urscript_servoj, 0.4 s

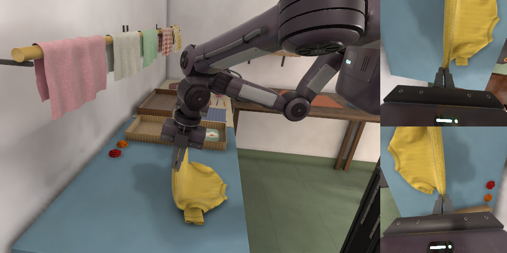R joints 24 -5 -11 86 -12 -100 -70, 583 -108 179, 18 1 -98, 98 5 18, 4. L joints 95 24 -116 82 -63 -1 61, 571 128 179, 17 1 -99, -98 -5 -17, 3. Torso joints 828. Base. Camera 462 692 547, 12 -91 -40, -99 -16 6
servoj([0.4118, -0.0900, -0.1840, 1.5003, -0.2034, -1.7436, -1.2180]) # right
rq_move(246) # right
servoj([1.6663, 0.4239, -2.0163, 1.4349, -1.0933, -0.0120, 1.0729]) # left
rq_move(248) # left
set_torso([0.828])
set_base([0.000, 0.000, 0.0000])

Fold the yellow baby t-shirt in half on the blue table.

servoj([0.4034, -0.0884, -0.1853, 1.5072, -0.2043, -1.7436, -1.2167]) # right
rq_move(243) # right
servoj([1.6635, 0.4276, -2.0177, 1.4405, -1.0900, -0.0167, 1.0731]) # left
rq_move(255) # left
set_base([0.001, 0.000, 0.0000])
